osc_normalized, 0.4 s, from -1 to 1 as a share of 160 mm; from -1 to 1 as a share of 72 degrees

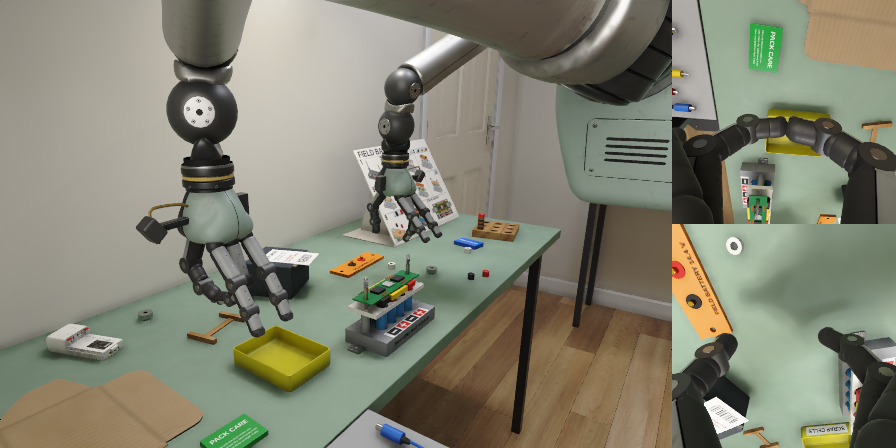R 510 -145 125, 1 0 -100, -99 13 -1, 68, tips 0 -49 145, 23 103 129, 0 36 147, -23 102 129. L 442 398 175, -1 0 -100, 100 0 -1, 0, tips 0 10 128, 23 -91 138, 0 -4 130, -23 -91 138. Base. Camera -1 737 428, 58 -77 -27, -80 -60 -1

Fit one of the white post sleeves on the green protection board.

[0.223, -0.375, -0.281, -0.004, 0.002, -0.033, 0.33, 0.000, 0.056, 0.000, 0.000, 0.000, 0.000, 0.000, -0.047, 0.001, 0.000, 0.000, 0.000, 0.000, -0.003, 0.001, 0.000, 0.000, 0.000, 1.00, 0.000, 0.000, 0.000, 0.000, 0.000, 0.000, 0.000, 0.000, 0.000, 0.000, 0.000, 0.000, 0.000, 0.000, 0.000]
